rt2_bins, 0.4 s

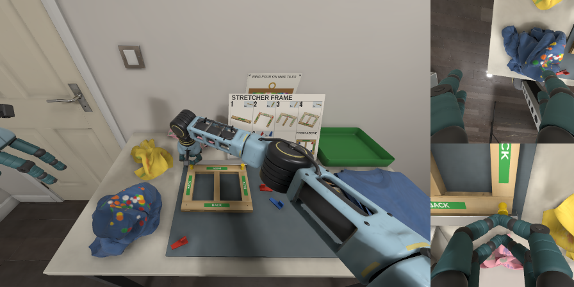R 601 23 867, 24 -2 -97, 12 99 1, 0, tips 18 -7 130, 19 1 126, -19 3 130, -19 -5 130. L 398 373 1083, 0 0 -100, 0 -100 0, 112, tips 19 66 131, 19 -66 131, -19 -66 131, -19 66 131. Base. Camera 133 -10 1358, 74 -11 -66, -14 -99 0

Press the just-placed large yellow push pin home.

0 125 130 144 128 128 128 255 128 129 128 128 127 128 128 128 128 128 128 128 128 128 128 128 128 128 0 128 128 128 128 128 128 128 128 128 128 128 128 128 128 128
